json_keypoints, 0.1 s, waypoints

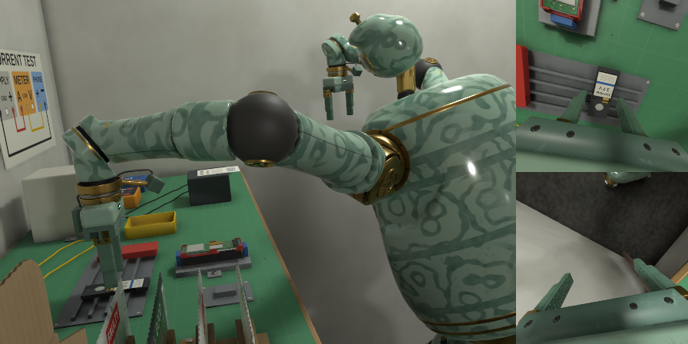R 579 -384 167, 0 0 -100, 0 100 0, 110. L 395 607 40, 0 0 -100, -75 66 0, 54. Base. Camera -296 995 338, 66 -72 -20, -75 -66 -10
{"right": {"points": [579.5, -383.9, 287.0, 579.3, -448.9, 167.0, 579.3, -318.9, 167.0]}, "left": {"points": [394.7, 606.6, 160.4, 366.8, 631.3, 40.5, 422.6, 582.5, 40.3]}, "base": [0.0, 0.0, 0.000]}

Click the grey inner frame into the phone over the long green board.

{"right": {"points": [579.7, -383.7, 287.2, 579.6, -448.7, 167.2, 579.6, -318.7, 167.2]}, "left": {"points": [394.3, 606.8, 153.8, 366.3, 631.6, 33.9, 422.2, 582.8, 33.8]}, "base": [0.4, -0.1, 0.000]}
